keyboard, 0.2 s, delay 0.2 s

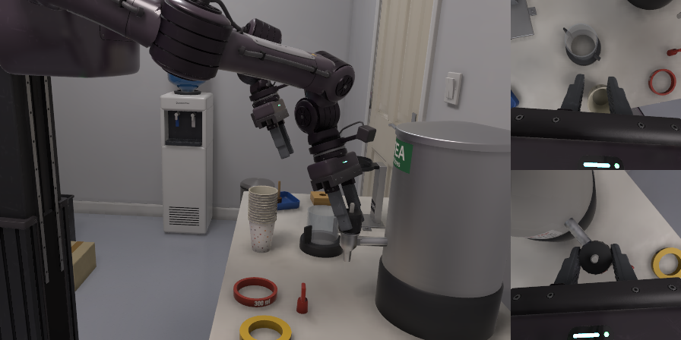R 188 296 755, 33 90 -27, -63 0 -78, 39. L 80 225 1003, 40 91 -13, -31 0 -95, 30. Base. Camera 475, 1 26 96, 100 -3 0

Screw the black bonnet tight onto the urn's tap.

R> d1 e14 x10
